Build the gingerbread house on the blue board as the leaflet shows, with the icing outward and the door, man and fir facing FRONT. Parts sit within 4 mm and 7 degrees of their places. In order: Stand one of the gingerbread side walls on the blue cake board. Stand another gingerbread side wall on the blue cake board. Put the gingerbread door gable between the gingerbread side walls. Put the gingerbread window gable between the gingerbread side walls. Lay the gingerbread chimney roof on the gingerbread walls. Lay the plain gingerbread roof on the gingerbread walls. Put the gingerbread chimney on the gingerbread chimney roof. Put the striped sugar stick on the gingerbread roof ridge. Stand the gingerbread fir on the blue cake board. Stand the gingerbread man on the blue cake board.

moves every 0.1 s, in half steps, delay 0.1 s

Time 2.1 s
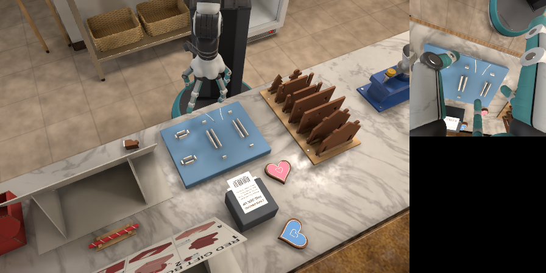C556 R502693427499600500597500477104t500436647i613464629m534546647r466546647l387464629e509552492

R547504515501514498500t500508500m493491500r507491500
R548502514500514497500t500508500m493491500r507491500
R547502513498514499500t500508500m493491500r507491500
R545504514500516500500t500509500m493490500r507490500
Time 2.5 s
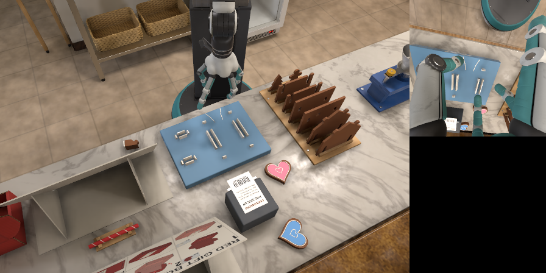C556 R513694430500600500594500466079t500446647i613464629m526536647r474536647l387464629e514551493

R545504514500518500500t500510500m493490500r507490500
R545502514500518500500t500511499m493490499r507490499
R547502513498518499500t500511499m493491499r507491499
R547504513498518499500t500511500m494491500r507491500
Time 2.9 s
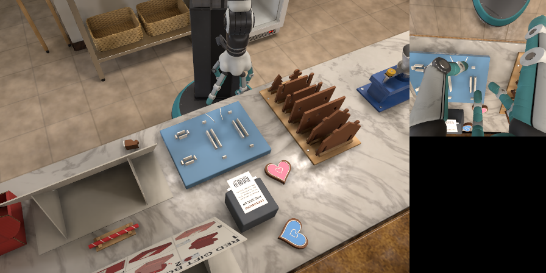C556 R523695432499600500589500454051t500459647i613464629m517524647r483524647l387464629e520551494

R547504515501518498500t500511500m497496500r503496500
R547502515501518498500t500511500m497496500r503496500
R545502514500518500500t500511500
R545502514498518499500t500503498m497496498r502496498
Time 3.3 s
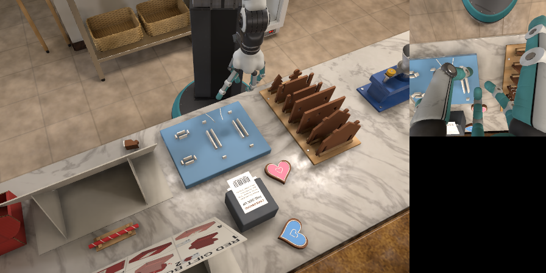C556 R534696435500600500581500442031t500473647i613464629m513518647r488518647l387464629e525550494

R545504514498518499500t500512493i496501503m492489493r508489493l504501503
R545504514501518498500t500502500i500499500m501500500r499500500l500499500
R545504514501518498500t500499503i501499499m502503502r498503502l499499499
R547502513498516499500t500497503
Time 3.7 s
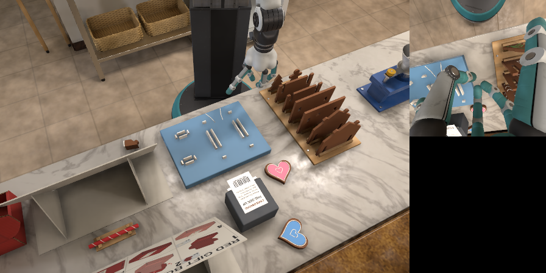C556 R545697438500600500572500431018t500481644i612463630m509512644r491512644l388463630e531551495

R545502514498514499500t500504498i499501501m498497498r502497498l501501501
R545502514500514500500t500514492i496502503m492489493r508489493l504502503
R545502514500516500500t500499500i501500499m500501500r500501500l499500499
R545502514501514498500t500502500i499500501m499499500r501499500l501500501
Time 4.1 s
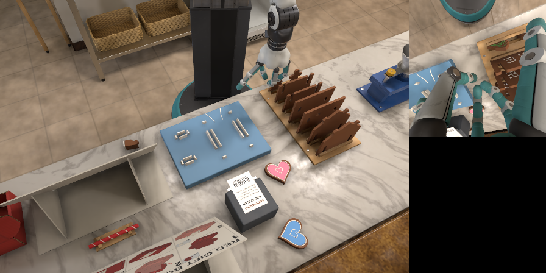C556 R555698441499600499563500423008t500487641i610464632m507509642r493509642l390464632e536551496

R545502514501512498500t500506498i495501504m497496498r503496498l505501504
R545504514498512499500t500510495i494502505m495493496r505493496l506502505
R545504514498514499500t500493504i503499497m505506503r496506503l497499497
R545502514501514498500
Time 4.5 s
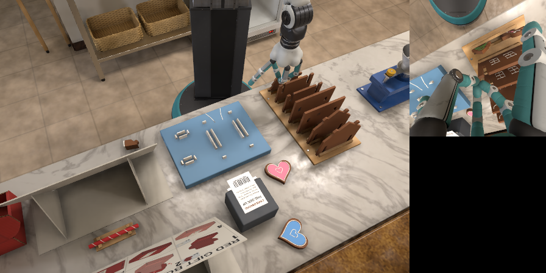C556 R567699444500600499554499416006t500489641i607465634m507508643r493508643l393465634e543552497

R547502513501514498500
R545502514498512499500m502504502
R541502513498512499500
R537502512500510500500
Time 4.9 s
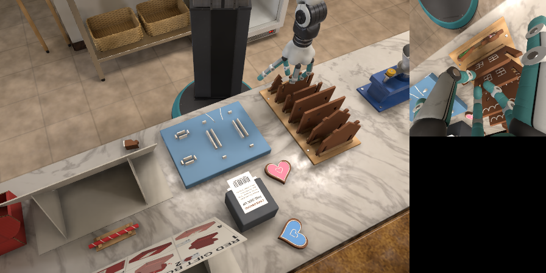C556 R578700447500600499545499411023t500480646i612463629m512516646r489515646l388463629e549554498

R526502509500508500500
R516500506
R507498504500502497500
hold
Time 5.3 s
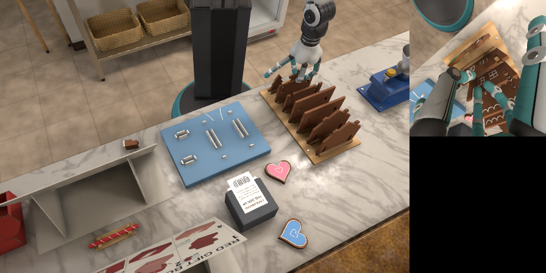C556 R582701448500600499541499409024t500480646i612463629m512516647r489516646l388463629e551555499

hold
R499498502500500500500
hold
R499502502
R497508503
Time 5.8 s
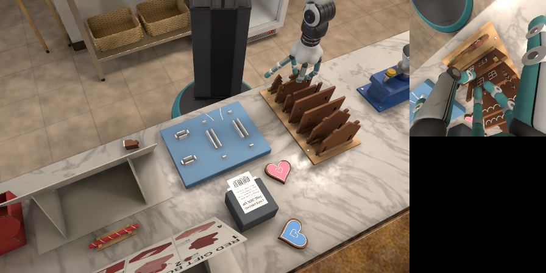C556 R582701448500600499541499409024t500480646i612463629m512516647r489516646l388463629e551555498

R497518503
R499528504502500501500
R499528504t500503500m498497500r501498500
R497520503t500505500m497496500r502497500
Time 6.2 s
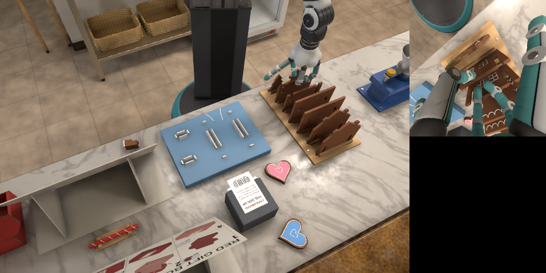C556 R582705448500600500541500409024t500480646i612463629m512516647r489516646l388463629e552558496

R497510503m497496500
R497502503500502500500t500505500m497496500r502497500
Rt500505500m497496500r502497500
R499498502t500505500m497495499r502497500
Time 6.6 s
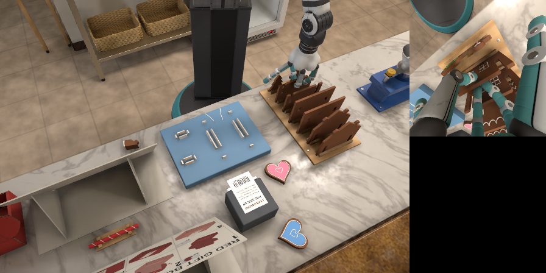C556 R582708448500600500540501409015t500485646i612463629m509512647r491513646l388463629e553560495

Rt500505500m496495499r503496500
Rt500500499m499499499
Rt500502499m499498499r501500500
Rt500515491i497501503m492489492r507491493l503501503
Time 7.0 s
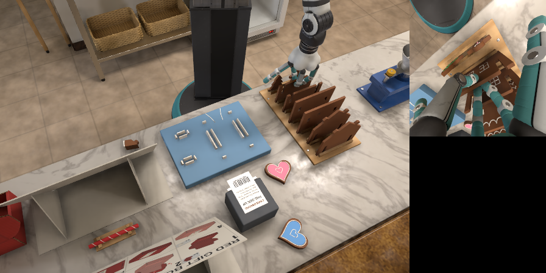C556 R582708448499600500540501408008t500488647i612463629m507510648r493510647l388463629e554560495

Rt500527482i495502504m486480484r513482485l505502504
Rt500531475i494502505m482475477r516477479l506502505
Ri494502505l506502505
R496496505i494502505l506502505
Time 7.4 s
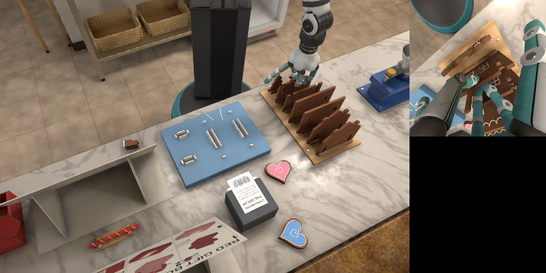C556 R582709448499600501540501408004t500491646i608465633m506509647r494509646l392465633e554560495

R496494505i494502504l506502504
Ri494502504l506502504
Ri494502504l506502504
Ri493502504l507502504
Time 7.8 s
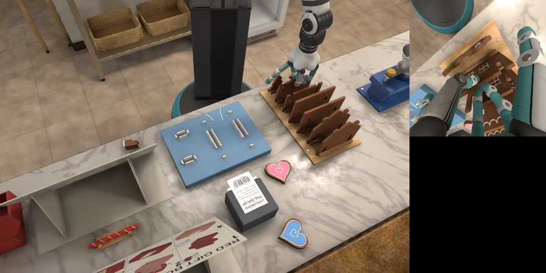C556 R582708449500600500540501408004t500492646i600467639m506509647r494509646l400467639e553559495

R499496502i493502504l507502504
R499488502i493502504l507502504
R497478500
R493464499500498500500
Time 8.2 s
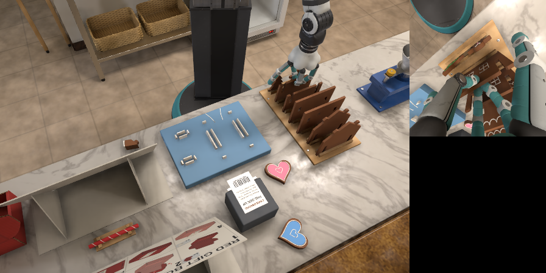C556 R582707448499600500540501408004t500492646i593470643m506509647r494509646l407470643e553559496

R485452496500494500500
R469450485500490500500
R450454472500484500500
R431462458500476500500
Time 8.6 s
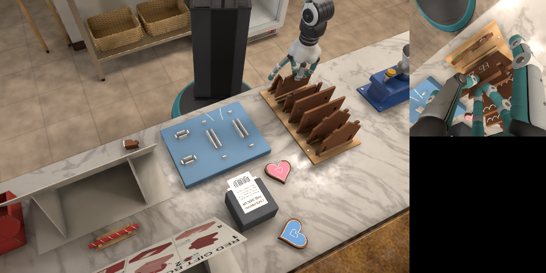C556 R577697446500600500546501411004t500492646i590470645m506509647r494509646l410470645e546552499

R416470448500470500500t500529477i499501500m484474477r515477479l501501500
R407474444500464500500
R402478443500460500500
R401486441500454500500
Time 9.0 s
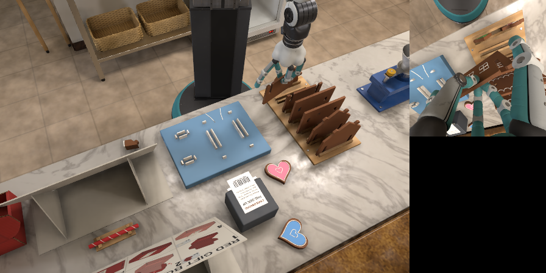C556 R562692435500600501563500423004t500492646i589471645m506509646r494509646l411471645e538551497

R401492441499448502500
R402498440497444500500
R403506441499442502500
R407512444499438502500
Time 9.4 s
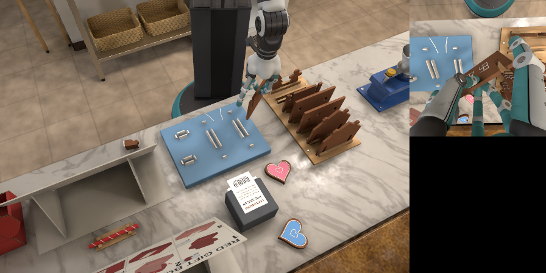C556 R540690421501600500588500452004t500491646i589471645m506509646r494509646l411471645e528554491

R410516446499436502500
R411518445497434500500
R414520447500434500500
R423518452500440500500
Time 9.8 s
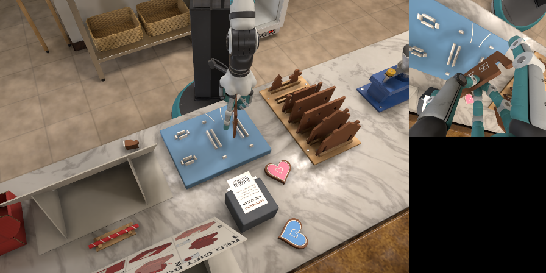C556 R520694408500600500600500499004t500491646i589471645m506509646r494509646l411471645e519562483

R435516459497448500500
R454510475497464500500
R472504487499480502500
R488500495499490502500
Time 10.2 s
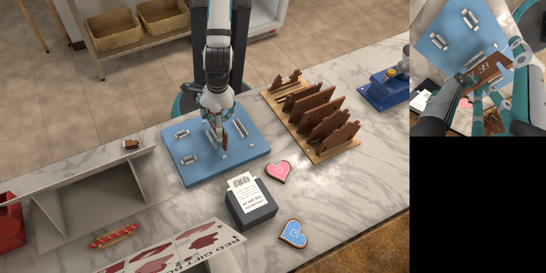C556 R506698398501600500593499537004t500491646i589471645m506509646r494509646l411471645e512570477

hold
hold
hold
hold
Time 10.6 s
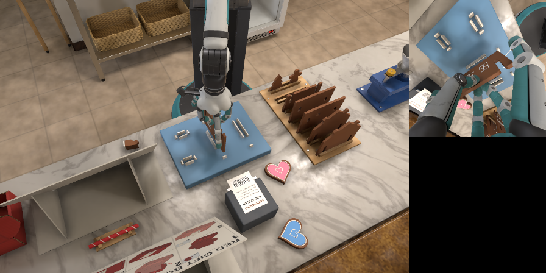C556 R505698397500600500591500541004t500491646i589471645m506509646r494509646l411471645e511571477

R499500502500502500500
R497502500
R497508500501502498500
R497512500504502498500
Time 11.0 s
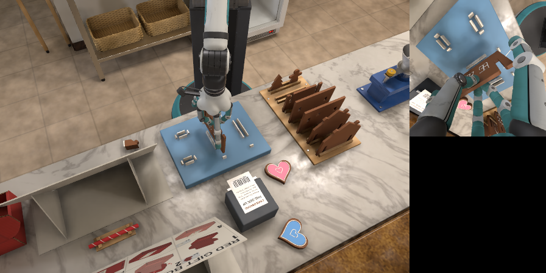C556 R504699397500600500592500540004t500491646i589471645m506509646r494509646l411471645e511572477

R497514500
R499514502
R500512503t501528477m484473476r514476479
R499510502
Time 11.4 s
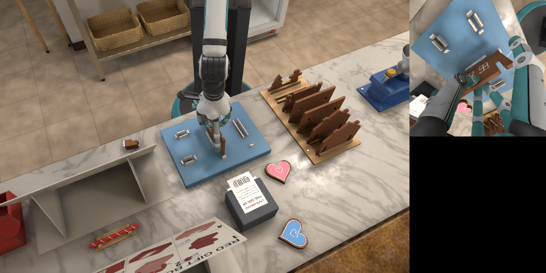C556 R504703397501600502592498540004t500491646i589471645m506509646r494509646l411471645e511575475

R499506502
R499504502
hold
hold
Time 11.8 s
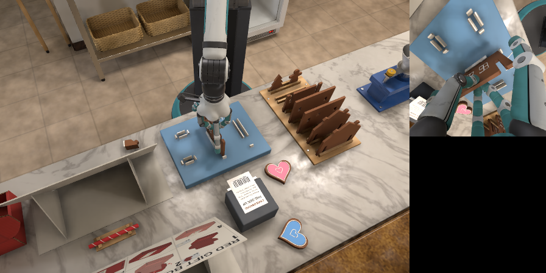C556 R504704397501600502592498540004t500491646i589471645m506508646r494509646l411471645e511576474

hold
Rt500516490m492485490r508487491
R497500503t500501500m500499500r500499500
Rt500499500m500501500r500501500
Rr500500499
Rt500500499m500500499r500500499
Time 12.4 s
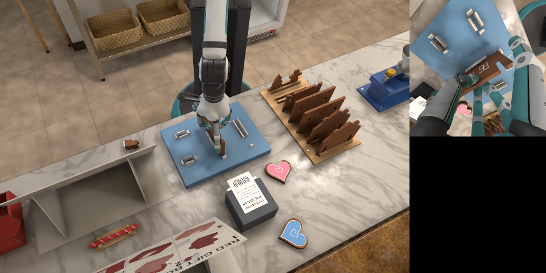C556 R504704397501600502592499540008t500489647i589471645m507510647r493510646l411471645e511576474

Rt500499499i502499499m501501499r499500499l498499499
Rt500495499i503499499m503504499r497503500l497499499
Rt500492500i513496493m504505500r496505501l487496493
Ri516495490l484495490
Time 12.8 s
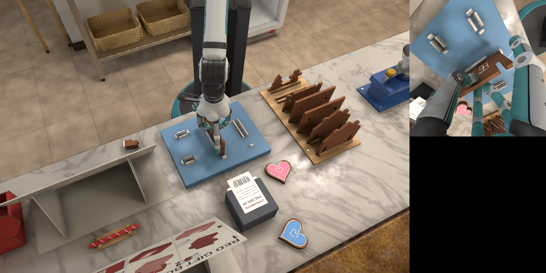C556 R504705397501600502592499540014t500486646i592470644m508512646r491512646l408470644e511576474

Rt500497501i515495490l485495490
Ri511496492l489496492
Ri507497494l493497494
hold
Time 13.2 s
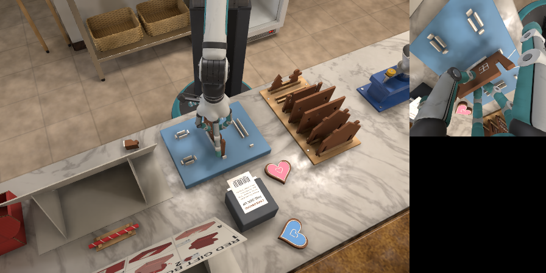C556 R504705397501600502592499540022t500481647i609465633m511515647r489516647l391465633e511576474

Ri502500498l498500498
Ri503499497l496499497
hold
R500496503l498499498
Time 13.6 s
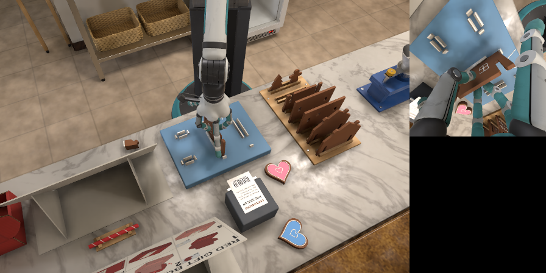C556 R504704397501600502592499540023t500481647i610464632m511516647r489516647l388464630e511576474

R499488502i503499497
R499476502
R505460504500504500500
R514450509500510500500t500499500m501501500
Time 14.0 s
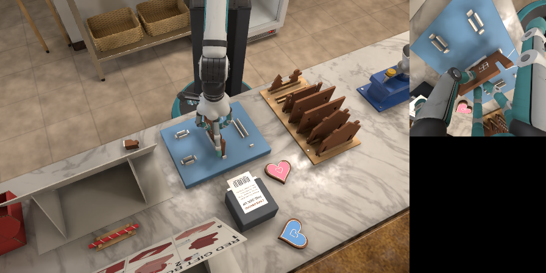C556 R504702397501600502592499540023t500481647i611464631m511516647r489516647l387463629e511575475

R536456519498522499500
R560466528496536499500
R577478538496546499500
R590488545497554497500
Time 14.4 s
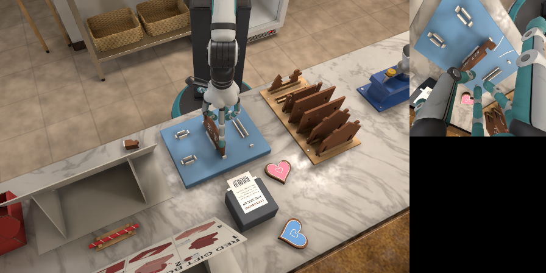C556 R512693400501600500597499523024t500480647i611464631m512516647r489516647l387463629e515566480

R599496550497560497500
R604500553497562495500
R609504556497564495500
R612508559497564495500
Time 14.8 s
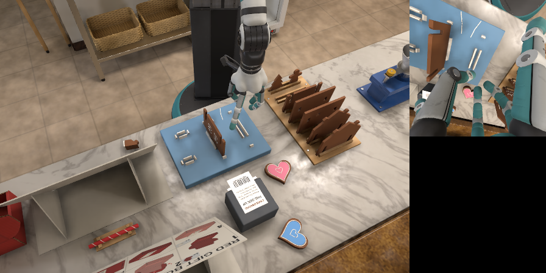C556 R537692412503600496596496473024t500480647i611464631m512516647r489516647l387463629e528557488

R612512559498562493500
R611516558498560493500
R611518558498558493500
R611518558498554493500
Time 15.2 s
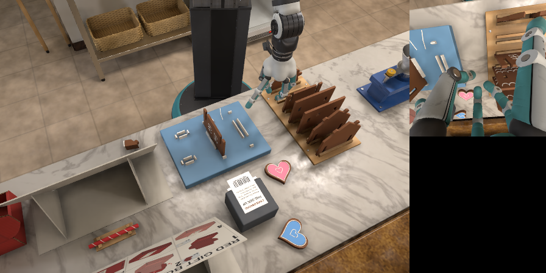C556 R563696425503600492573492432024t500480647i611464631m512516647r489516647l387463629e540555493

R600518552498548493500
R586516543498542493500
R560512531499530494500
R535506521501516496500
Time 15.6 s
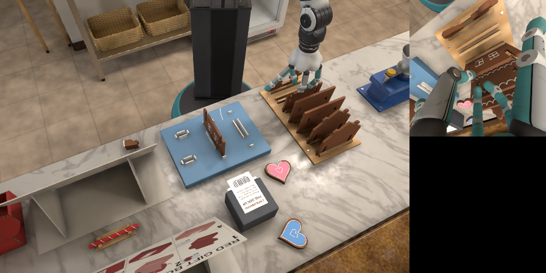C556 R584700436504599489545488412024t500480647i611464631m512516647r489516647l387463629e551556497

R514502509500508497500
hold
hold
hold
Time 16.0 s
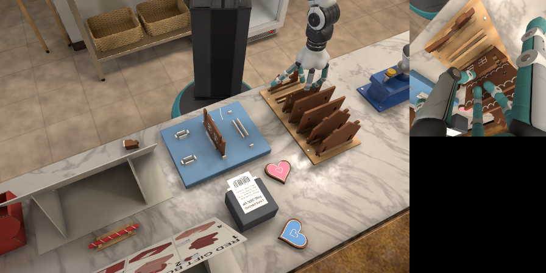C556 R587701438504599489540488409024t500480647i611464631m512516647r489516647l387463629e552557497

R499504502
R499512502
R500522500
R500530497t500502500i501500498m499498500r501498500
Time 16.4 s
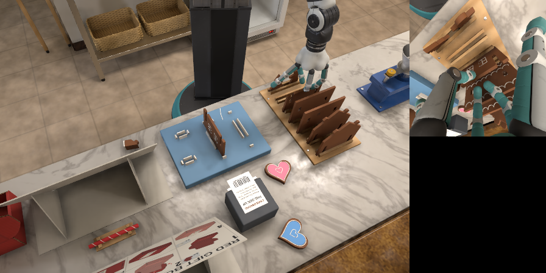C556 R587702437505599489540488409024t500480647i611464631m512516647r489516647l387463629e552558496

R498526499501498498500t500506500m497496500r503495500
R497516500m497496500
R499506502t500506500m497495500r504495500
Rt500506500m497495500r504495500
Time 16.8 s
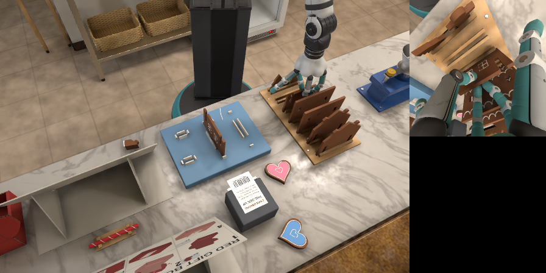C556 R587708437505599490541488410015t500485647i609465633m509513647r491512647l387463629e554562493

Rt500506500m497495500r504495500
Rt500501499m496495499r501498499
Rt500507495m496495496r505493495
Rt500520487i502499498m490486489r512484488l503501503
